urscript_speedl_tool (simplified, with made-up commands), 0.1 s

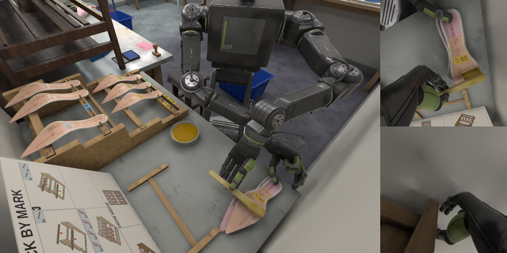R 299 569 264, -25 21 -95, 96 -7 -27, 40, tips 14 19 124, 23 74 126, 6 75 125, -10 40 66, -22 39 60. L 115 510 225, -55 34 -77, -10 -93 -34, 3, tips 14 -41 122, 21 -58 126, 4 -62 126, -14 -62 122, -28 -65 110. Base. Camera 1387, -1 75 67, 100 1 0

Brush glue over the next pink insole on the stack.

right: speedl(in_tool([0.000, 0.000, 0.000, 0.00, 0.00, 0.00]), a=5)
right: rq_move(147)
right: set_thumb([0.000, 0.000, 0.000])
right: set_index([0.000, 0.000, 0.000])
right: set_middle([0.000, 0.000, 0.000])
right: set_ring([0.000, 0.000, 0.000])
right: set_little([0.000, 0.000, 0.000])
left: speedl(in_tool([-0.023, -0.010, -0.008, 0.00, 0.00, 0.00]), a=5)
left: rq_move(255)
left: set_thumb([0.000, 0.000, 0.000])
left: set_index([0.000, 0.000, 0.000])
left: set_middle([0.000, 0.000, 0.000])
left: set_ring([0.000, 0.000, 0.000])
left: set_little([0.000, 0.000, 0.000])
set_base([0.000, 0.000, 0.00])
